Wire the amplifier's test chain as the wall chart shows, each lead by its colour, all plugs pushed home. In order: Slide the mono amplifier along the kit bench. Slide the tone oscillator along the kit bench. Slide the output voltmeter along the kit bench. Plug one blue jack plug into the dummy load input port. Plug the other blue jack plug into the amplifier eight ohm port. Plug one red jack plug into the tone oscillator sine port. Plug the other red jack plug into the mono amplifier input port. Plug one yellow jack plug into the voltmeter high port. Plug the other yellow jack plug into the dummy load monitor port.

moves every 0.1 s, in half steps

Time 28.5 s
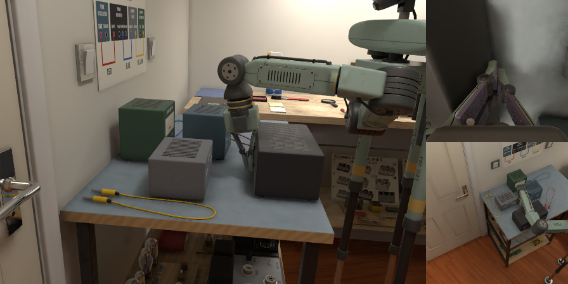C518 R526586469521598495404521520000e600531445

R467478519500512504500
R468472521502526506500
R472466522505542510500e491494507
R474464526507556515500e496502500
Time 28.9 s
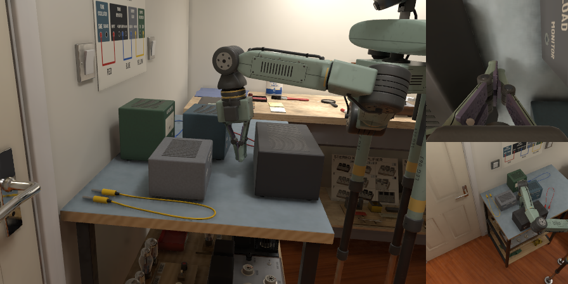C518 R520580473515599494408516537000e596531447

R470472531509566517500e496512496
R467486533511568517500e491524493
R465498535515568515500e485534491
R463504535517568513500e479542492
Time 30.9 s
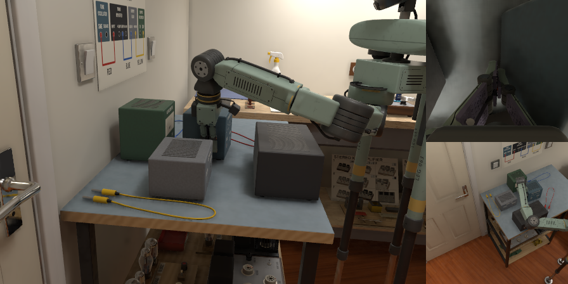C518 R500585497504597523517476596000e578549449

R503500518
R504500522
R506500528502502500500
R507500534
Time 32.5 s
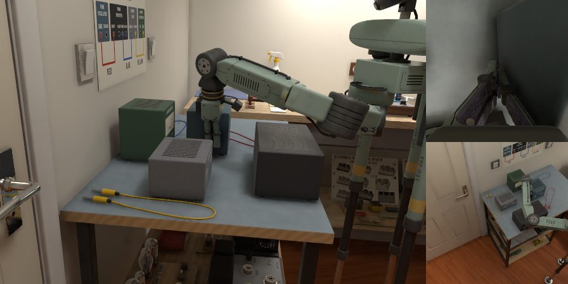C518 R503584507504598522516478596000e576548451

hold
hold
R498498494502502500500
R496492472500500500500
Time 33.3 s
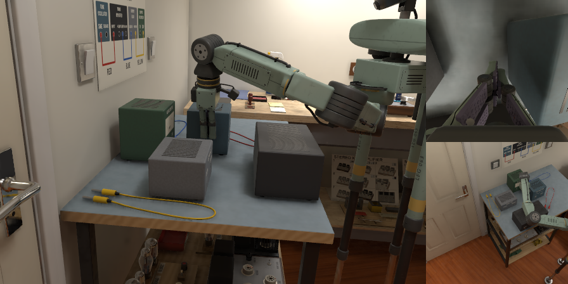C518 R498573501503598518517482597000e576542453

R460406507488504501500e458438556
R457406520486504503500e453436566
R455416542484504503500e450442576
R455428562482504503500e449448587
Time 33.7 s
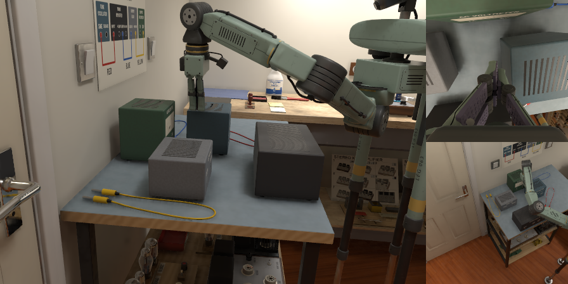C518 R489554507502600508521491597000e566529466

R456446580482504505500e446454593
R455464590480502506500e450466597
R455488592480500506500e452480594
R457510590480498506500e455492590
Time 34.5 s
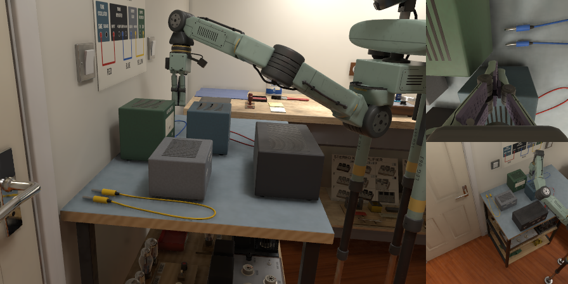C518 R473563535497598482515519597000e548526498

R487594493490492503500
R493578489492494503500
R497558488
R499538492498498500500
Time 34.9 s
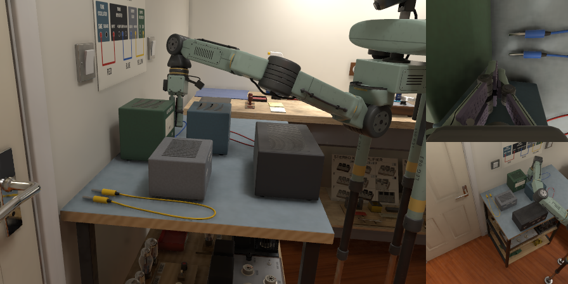C518 R472578533497597477511524597000e546532495

R500516496
hold
R500500500
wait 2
R500500494
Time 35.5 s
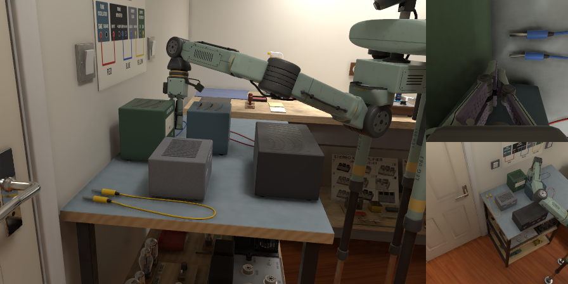C518 R472579532497597477511524597000e546533494

R499500486
R497500482
R497500482
R499500482
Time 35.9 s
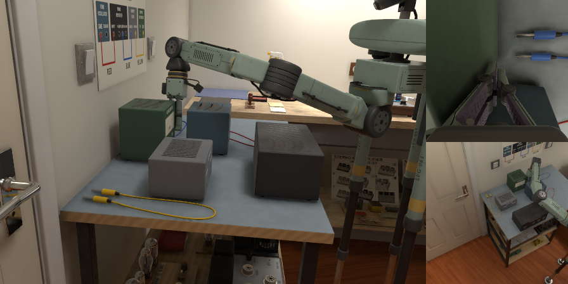C518 R471579529497597477511523597000e546534492

R499500482
R498500476e507492491
R498500470
R495500464
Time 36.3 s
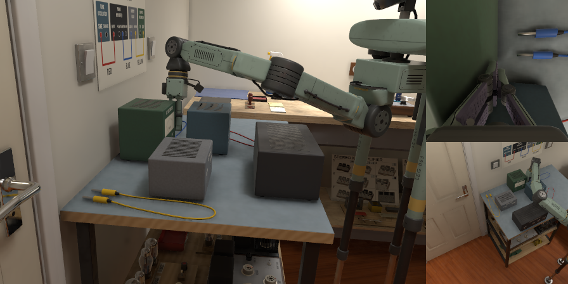C518 R472579528497597478513522597000e547533491

R493502462
R491502461
R491502459
R491502459
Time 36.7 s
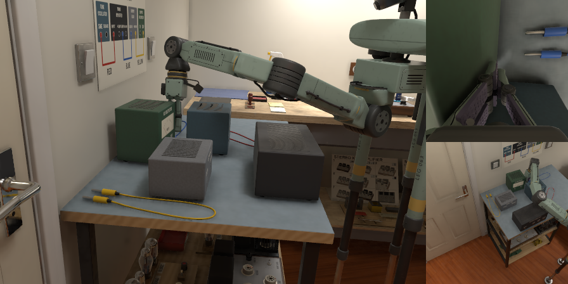C518 R471579524497598478513522597000e548533489

R491504461
R493502464
R493500466
hold
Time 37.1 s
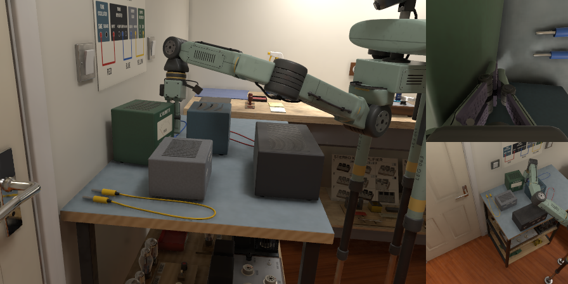C518 R471579521497598479513522597000e549534487

R492502477
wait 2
R492502477
R492502473
hold
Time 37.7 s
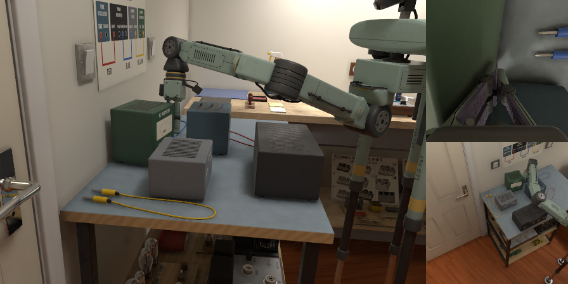C518 R471579520497598478513522597000e549534487

hold
hold
R498498504498498500500
R502494526500498500500
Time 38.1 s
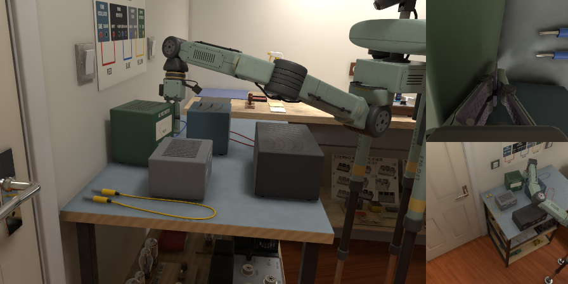C518 R471579520498598478513522597000e549534487

R503488540502490500500e492490527
R499484540502476502527
R493488535504458502500
R487498535506444503500
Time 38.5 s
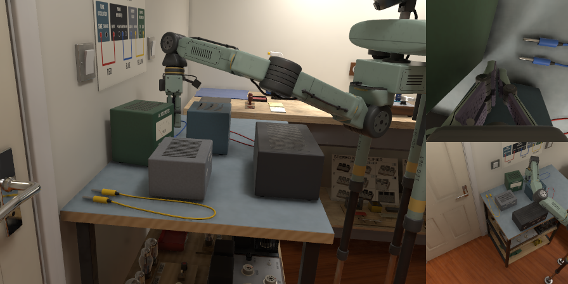C518 R470576528502598481490519598005e546533493

R483504536508434503500
R483504536508434505500e483506540
R483502536507434507500e487502535
R483500536507432507500e489502533
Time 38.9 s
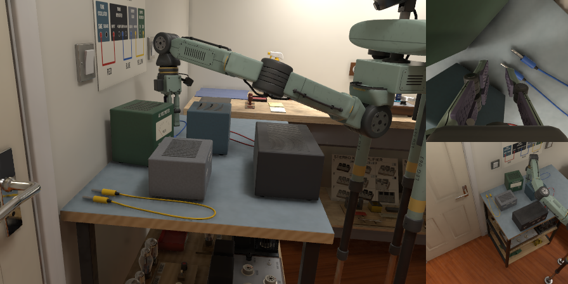C518 R467577535505599487450513586027e543535502

R483500538507430509500
R483502536505430510500
R483500538503432510500
R481500538503434510500
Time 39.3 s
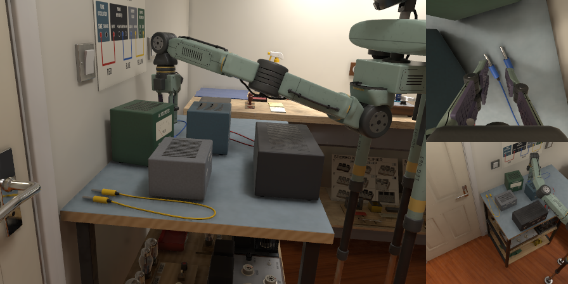C518 R463577544503600494411505545027e541536509

R483502534501440510500
R486504525501448508500e496494522
R492508519500462506500
R495508510500476504500
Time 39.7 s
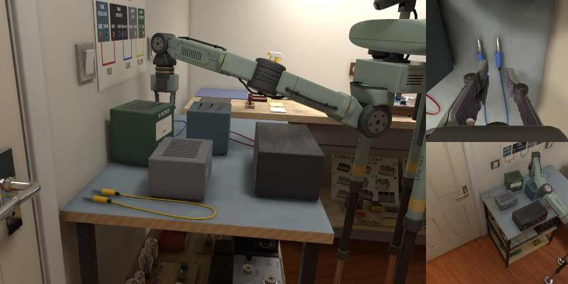C518 R461578549500600495401501513027e540536513

R498508504500488502500
hold
hold
hold
R498514498508500499500
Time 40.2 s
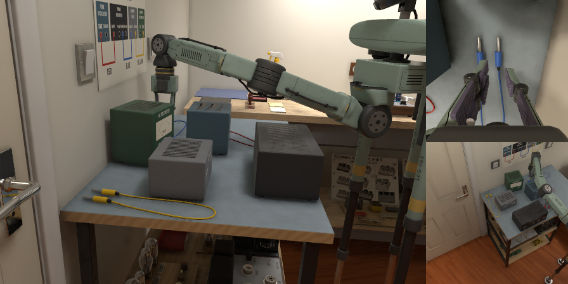C518 R460579550500600495400500509027e540536513

R496530498516498499500
R496540496518496499500
R496542500516498499500
R498538500510498499500
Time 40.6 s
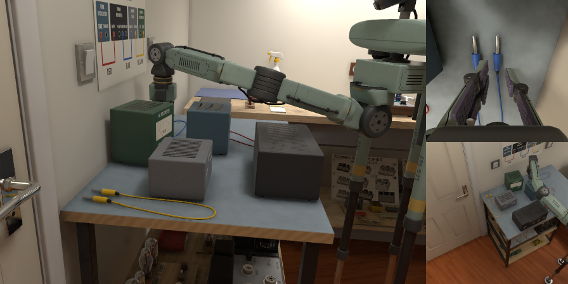C518 R460586549501600506400500507027e539541507

R500530500506500500500
R500522498
R500512500
R500506500
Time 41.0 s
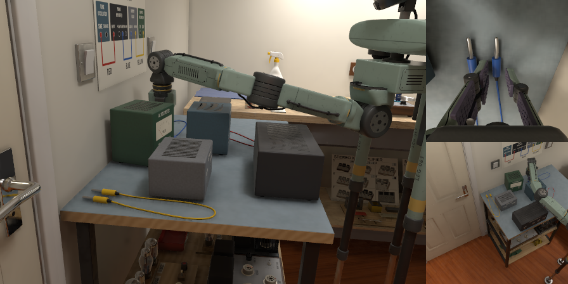C518 R459591549501600509400500507027e539544504

hold
hold
R500500500500500500473
hold
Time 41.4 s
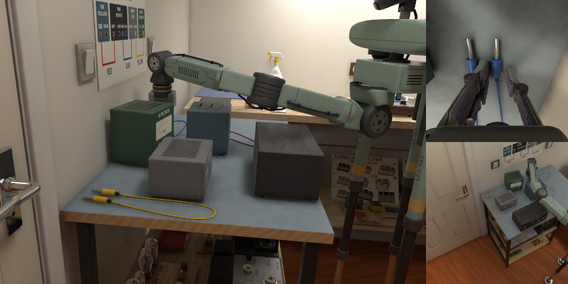C518 R459592549501600509400500507026e539544504

hold
hold
hold
hold
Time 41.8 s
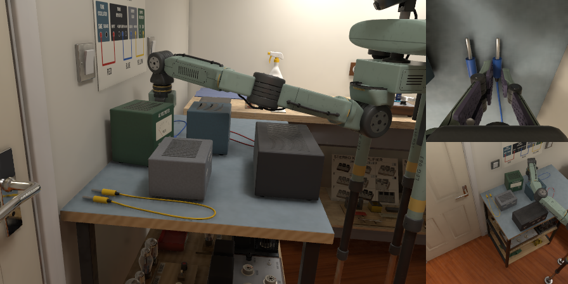C518 R459592549501600509400500507013e539544504

hold
hold
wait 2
R502480500498498500500
R504456498
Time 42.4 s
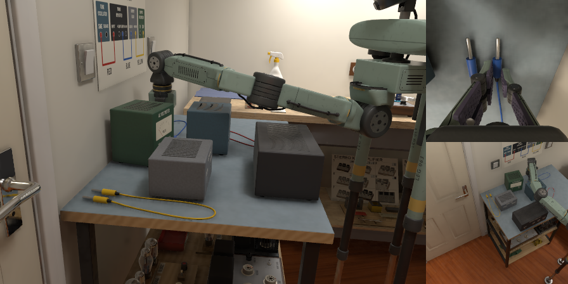C518 R459590549501600508400500507012e539543504

R506430496498496500500e507462515
R509414491498496500500e511452517
R513404485498494500500
R516404477498492500500
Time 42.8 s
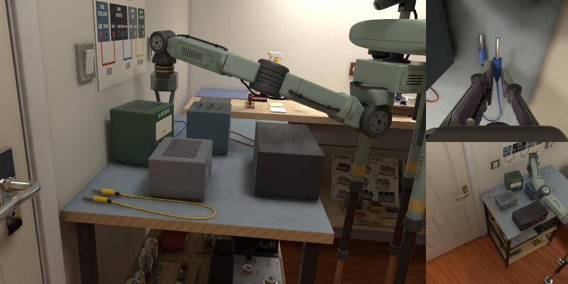C518 R461573547500600507400500504012e541534507

R521410466498492498500
R529414457496490498500
R534426447496488500500e530456469
R539438439498488500500e532460453
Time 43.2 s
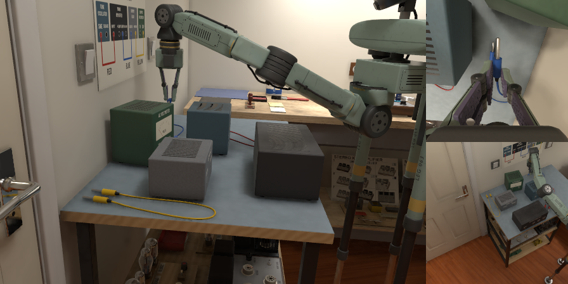C518 R467555539499600505400500496012e546526504

R542452422498488498500e537468441
R541468414498488498500e539478433
R537488409498490498500e540486430
R532500407498492498500e539494433
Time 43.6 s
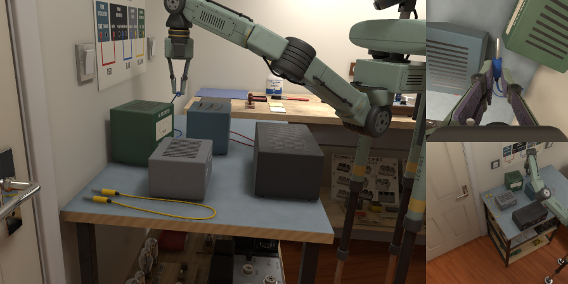C518 R476548521499600503401500488012e555520490

R528512403e539500435
R528522407498502498500e539506437
R535532409498516498500e543512432
R541534418498530498500e548514430
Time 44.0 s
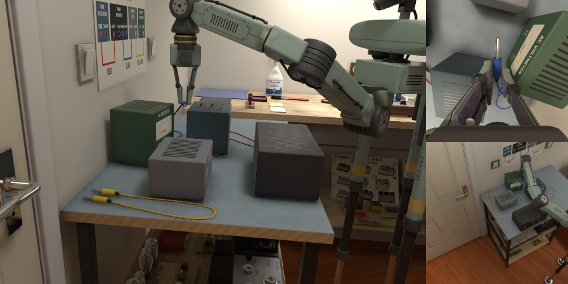C518 R482552501500600502400500491012e564521475

R552536431498544500500
R562536445498554500500
R569530456498560498500
R571524464498564498500e562518445
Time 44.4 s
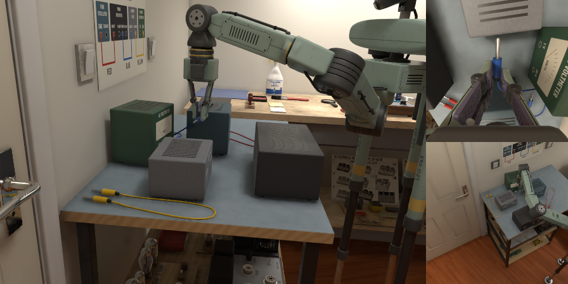C518 R495559488500600500404500528012e576526460

R568516468498564500500e560516453
R565512464498562500500e559520457
R562512453500562498500e557524459
R557512443500562498500
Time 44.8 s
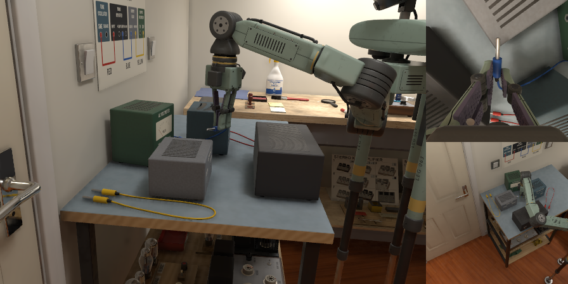C518 R509562480498600499427500568012e590530450

R548516430498562500500
R536522421498562500500e556524471
R525530412500560500500e554516477
R516534408498554502500e543522480
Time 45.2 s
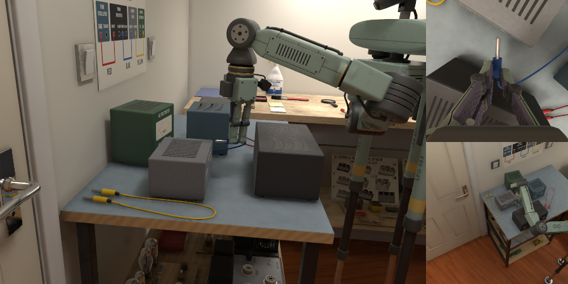C518 R517567464497600499464500593012e601535443

R509540411498550502500e533532481
R501546416498544502500e527514490
R496552432498538502500e519512492
R494554446498532502500e511524491
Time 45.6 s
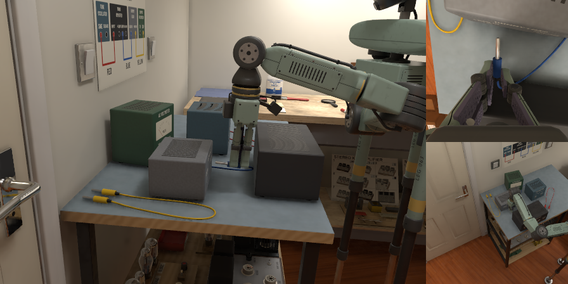C518 R518577446496600500496500600012e607540440

R491548467500524502500
R492534481500516502500
R497516492
hold
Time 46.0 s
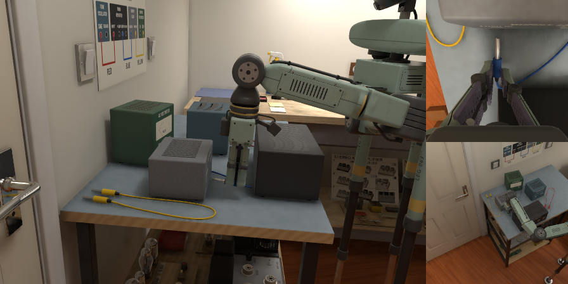C518 R516584441495600501509500600012e607545439

hold
hold
R498500500
R494500499500502500500
R490500499
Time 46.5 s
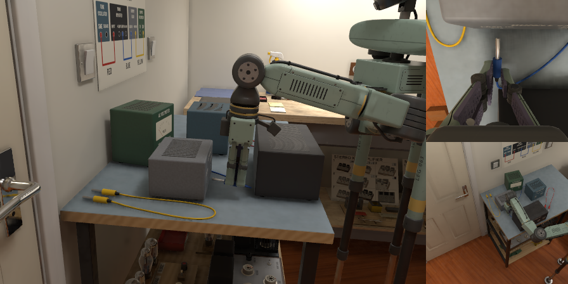C518 R516584441495600501509500600012e607545439

R488500501
R490500501
R490500501
R490500501
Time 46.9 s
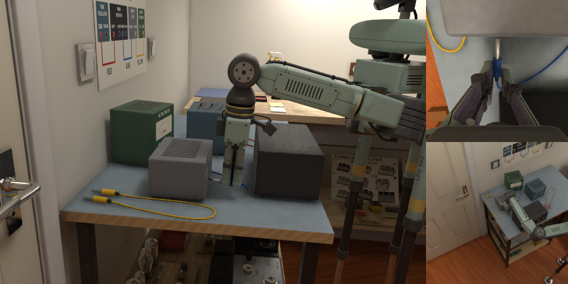C518 R514584441495600501510500600012e605545440

R490500501
R490500501
R486500503
R500500500500500500500
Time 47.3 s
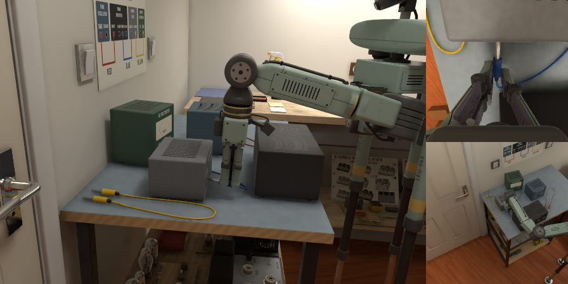C518 R513584441496600501510500600012e603545440

R500500502500500504500
R504500500500500502500
hold
hold
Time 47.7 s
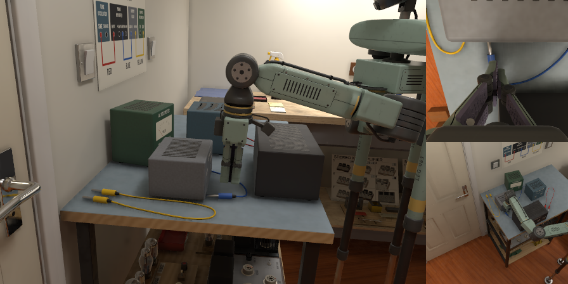C518 R513584441495600501510500600000e604545440

hold
hold
R496500500
R492500501
R490500501
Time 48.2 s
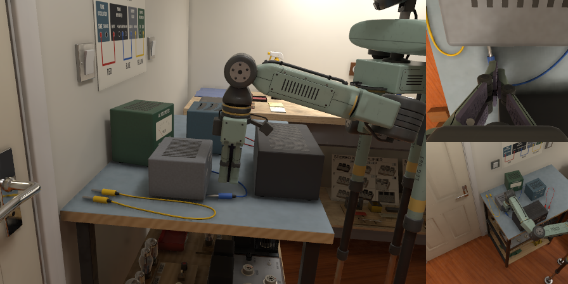C518 R512584441495600501510500600000e603546440

R492500501
R492500501498500502500
R492500501
R492500501500500500500
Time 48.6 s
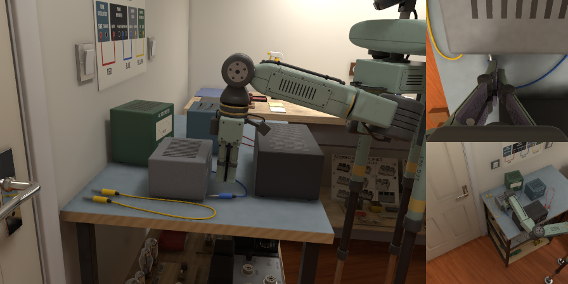C518 R510584441494600500510501600000e602546440

R490500501
hold
hold
hold
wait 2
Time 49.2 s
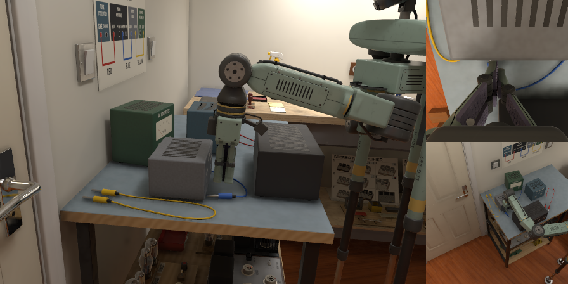C518 R509584442494600500510500600000e600546441

R500500500500500500525
hold
hold
hold
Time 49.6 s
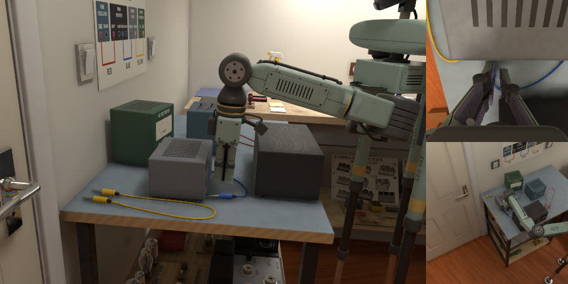C518 R509584442494600500510500600008e600546441

hold
hold
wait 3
R502502500500500500475
hold
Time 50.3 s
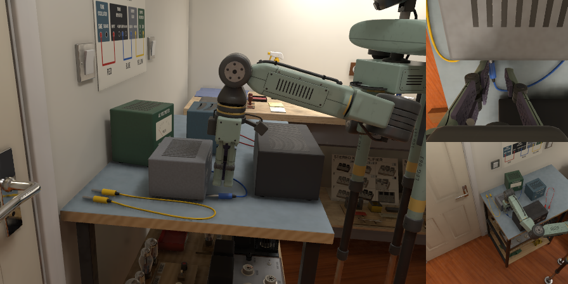C518 R509584442494600500510500600025e600546441

hold
hold
hold
hold
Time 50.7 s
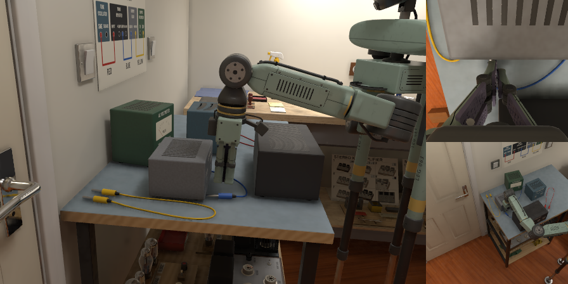C518 R509584442494600500510500600000e601546440

hold
hold
R506500496500496498527
R513498489500492498500
